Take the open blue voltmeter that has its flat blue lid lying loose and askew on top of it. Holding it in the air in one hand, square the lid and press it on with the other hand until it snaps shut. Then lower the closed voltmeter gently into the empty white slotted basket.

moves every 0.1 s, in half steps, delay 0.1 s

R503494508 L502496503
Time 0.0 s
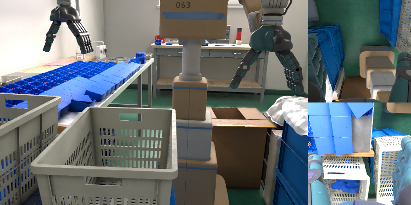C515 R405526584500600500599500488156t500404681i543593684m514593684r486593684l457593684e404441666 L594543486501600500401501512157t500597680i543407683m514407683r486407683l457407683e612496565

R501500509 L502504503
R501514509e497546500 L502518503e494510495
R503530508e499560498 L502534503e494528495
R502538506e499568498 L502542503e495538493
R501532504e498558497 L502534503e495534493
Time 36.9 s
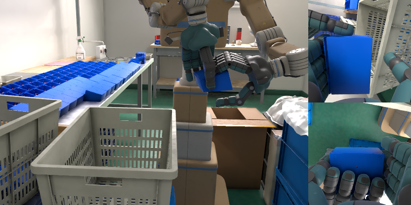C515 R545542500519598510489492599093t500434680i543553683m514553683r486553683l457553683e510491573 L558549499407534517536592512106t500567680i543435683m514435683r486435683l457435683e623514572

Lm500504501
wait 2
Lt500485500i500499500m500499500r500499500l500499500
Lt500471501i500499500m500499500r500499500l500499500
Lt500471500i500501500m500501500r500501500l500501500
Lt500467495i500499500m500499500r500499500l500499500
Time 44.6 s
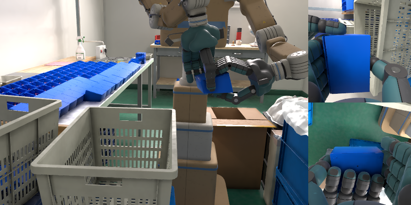C515 R546543500519598510489492599093t500433680i543552684m514553684r486552684l457552684e510492574 L559551499408535517536593501053t500514681i543435684m514435684r486435684l457435684e622512570

hold
hold
L506518505503498490500
L507522507
L510526507502498489500
L510528507
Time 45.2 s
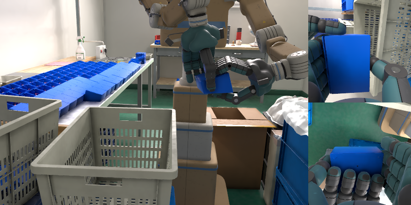C515 R546543500519598510489492599093t500433680i543552684m514552684r486552684l457552684e510491573 L559552499408535517536593501054t500514681i543435684m514435684r486435684l457435684e622512570

L510528507503496488500
L510528507
L510528507
L509526506502498489500
hold
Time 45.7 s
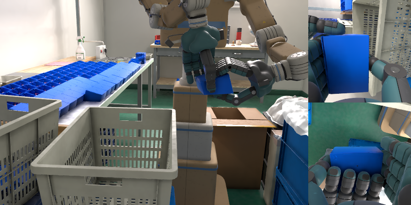C515 R546544501519598511489491599093t500433680i543552684m514552684r486552684l457552684e510492574 L559553499408536517537593501053t500513680i543434683m514434683r486434683l457434683e622512570

hold
L509520509
L506514508
L503506508
L501500509
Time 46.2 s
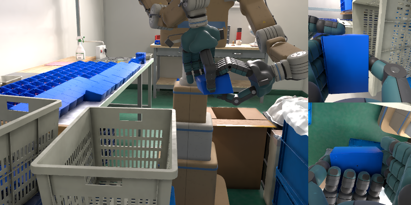C515 R546544501519598510489492599093t500433680i543552684m514552684r486552684l457552684e510492574 L559552499408536517537593501053t500512680i543434683m514434683r486434683l457434683e622512570

L499494508
L496492508503498493500
L494492509r500519500l500519500
L496492508i500518500m500518500r500518500l500518500
L496494508t500478489i500517500m500517500r500517500l500517500
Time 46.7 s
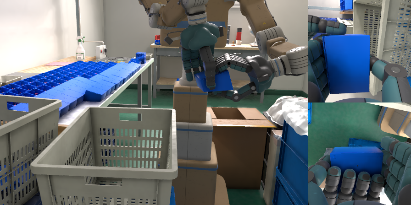C515 R545541501519598511488491599093t500433680i543552684m514552684r486552684l457552684e510491573 L559549499409538516539592502053t500514681i543436684m514436684r486436684l457436684e623514572

Li500516500m500516500r500516500l500516500
hold
hold
R497496507500500500500
hold
hold
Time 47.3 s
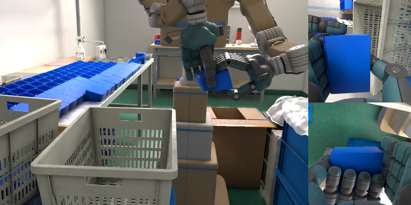C515 R545541501520597511488491599093t500433680i543552684m514553684r486552684l457552684e510491573 L559549499409538516539592502053t500515681i543436684m514436684r486436684l457436684e624514572

hold
Rt500533498i500486499m500486499r500486499l500486499
Rt500515501i500494500m500494500r500494500l500494500
Rt500499500i500501500m500501500r500501500l500501500
Ri500501500m500501500r500501500l500501500
Rt500498500i500501500m500501500r500501500l500501500
Rt500498500i500501500m500501500r500501500l500501500
Rt500496500i500503500m500503500r500503500l500503500
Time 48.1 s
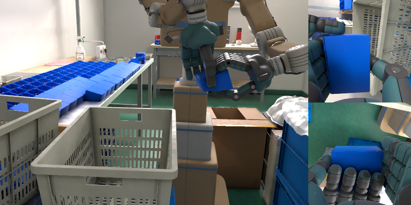C515 R546540500520597511488491599097t500432680i543555684m514555684r486555684l457555684e510491573 L559549499409539516540592503053t500515681i543436684m514436684r486436684l457436684e623514572

Rt500491500i500513500m500515500r500515500l500513500 L496496505
Rt500491500i500514500m500519499r500519499l500514500
Rt500495500m500514499r500512499
Rt500499500m500505499r500505499 Li500515500m500515500r500515500l500515500
Rt500502500r500501500
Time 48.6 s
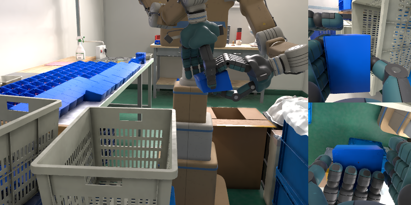C515 R545540500519598511488492599118t500424680i543569684m514569684r486569684l457569684e510491573 L559550499410540516541591503053t500515681i543437684m514437684r486437684l457437684e623514572

Rm500499500r500499500
Rt500502500
hold
R497492507499500496500 L499490506500500503500
R499486506499502488500 L501484509499498508500
R499476508500502476500 L505476511499498513500
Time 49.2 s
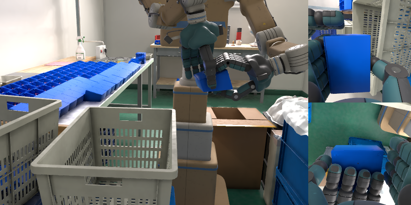C515 R546540501522597511488492599119t500426680i543571684m514571684r486571684l457571684e509491573 L559549499409538516539592502053t500515681i543437684m514437684r486437684l457437684e623514572

R498464514503502463500 L508468514500498520500
R496456515506502454500 L506462515499496526500
R498452514507502448500 L506458515499496530500
R498452514506502447500 L509456516499498530500
R500452514506502447500 L509456516501498529500
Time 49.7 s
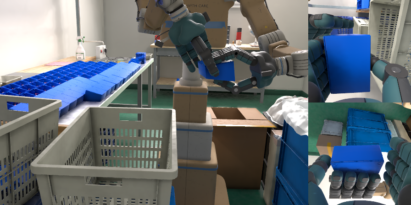C515 R547530503556582513487493599119t500426680i543571684m514571684r486571684l457571684e498497574 L561540502403518513518598502053t500515681i543437684m514437684r486437684l457437684e628518576

R500452514506502447500 L507456517500496527500
R502452516506504447500 L506454515498496528500
R503452515506504447500 L506454515499498530500
R505452514507504448500 L506454515501498529500
R504458512505504455500 L505460514500498524500
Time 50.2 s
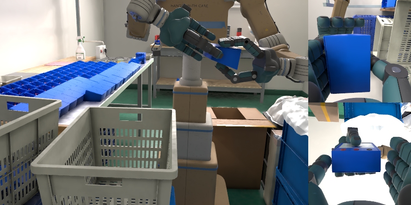C515 R548518506587547514488494599119t500426680i543571684m514571684r486571684l457571684e486503578 L563528505401492511492600502053t500515681i543437684m514437684r486437684l457437684e630521581

R503466510504502465500 L503468510498498518500
R501478509503500476500 L499478508498498511500
R500488507 L497488507
L498494504501500502500
L498496504
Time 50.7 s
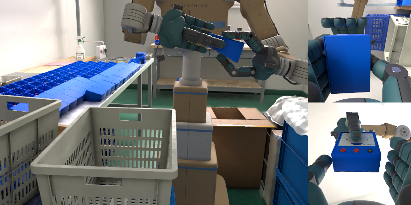C515 R549512507595526514487494599119t500426680i543571684m514571684r486571684l457571684e483507581 L564523506402480509481598502053t500515681i543437684m514437684r486437684l457437684e631524583

hold
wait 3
L498494504
R496496505 L497492507
L496490508
hold
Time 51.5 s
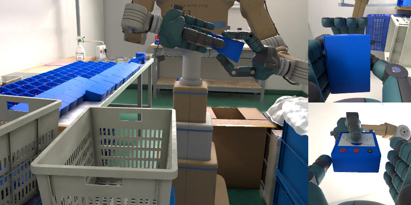C515 R549512507596526514487494599119t500426680i543571684m514571684r486571684l457571684e483507581 L564523507402480509480598502053t500515681i543437684m514437684r486437684l457437684e631524584

R497496507
hold
L498496504
Rt500501500
R498496504500500497500t500506500i500495500m500495500r500495500l500495500
R497498507
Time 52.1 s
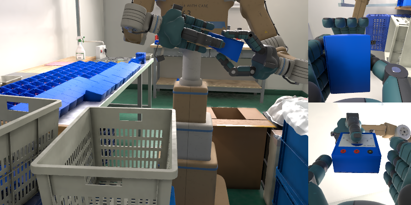C515 R549512507596526514487494599119t500426680i543571684m514571684r486571684l457571684e482507581 L563523507402480509480598502053t500515681i543437684m514437684r486437684l457437684e631524584

R496498508502500496500t500506500i500495500m500495500r500495500l500495500
R496498508501500494500t500506500i500495500m500495500r500495500l500495500
Rt500501500i500495500m500495500r500495500l500495500
Ri500495500m500495500r500495500l500495500
R497496507i500495500m500495500r500495500l500495500
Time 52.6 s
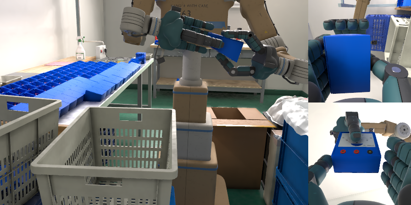C515 R549512507596523514487494599107t500431680i543563684m514563684r486563684l457563684e482508581 L563523507402480510480598502053t500515681i543437684m514437684r486437684l457437684e631524584

Ri500495500m500495500r500495500l500495500
Ri500495500m500495500r500495500l500495500
Ri500495500m500495500r500495500l500495500
Ri500495500m500495500r500495500l500495500
Ri500495500m500495500r500495500l500495500
Ri500495500m500495500r500495500l500495500
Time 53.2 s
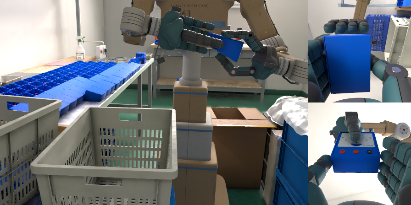C515 R549512508596523514487494599100t500429680i543555684m514555684r486555684l457555684e482508582 L563523507402480510480598502053t500515681i543437684m514437684r486437684l457437684e631524584

Ri500495500m500495500r500495500l500495500
Ri500495500m500499500r500499500l500495500
Ri500495500m500501500r500501500l500495500
Ri500495500l500495500
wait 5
Rt500514502m500495500r500495500
Rt500528500i500489499m500489499r500489499l500489499
Rt500540498i500485498m500485498r500485498l500485498
Rm500485498r500485498
Rt500538497i500484498m500484498r500484498l500484498
Lt500499497i500495500m500495500r500495500l500495500
Lt500519501i500491500m500491500r500491500l500491500
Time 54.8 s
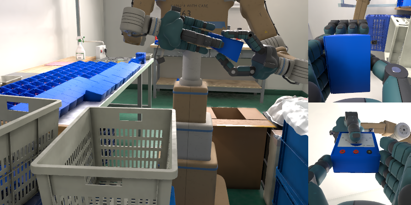C515 R549512508596523514487494599093t500431680i543550684m514550684r486550684l457550684e482508582 L563523507402480510480598502053t500515681i543437684m514437684r486437684l457437684e631524584

Lt500525503i500489499m500489499r500489499l500489499
Lt500529505i500493500m500493500r500493500l500493500
Lt500527502i500501500m500501500r500501500l500501500
Lt500523499
Lt500520497i500504500m500504500r500504500l500504500
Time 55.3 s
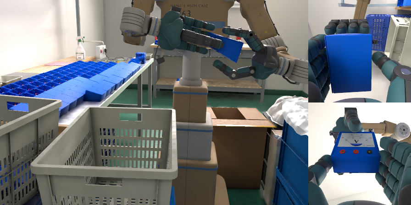C515 R549512508596523514487493599093t500432680i543550684m514550684r486550684l457550684e482508582 L563522507402480509480598502090t500544684i543428684m514428684r486428684l457428684e631524584

Lt500517497
hold
Lt500507498
hold
hold
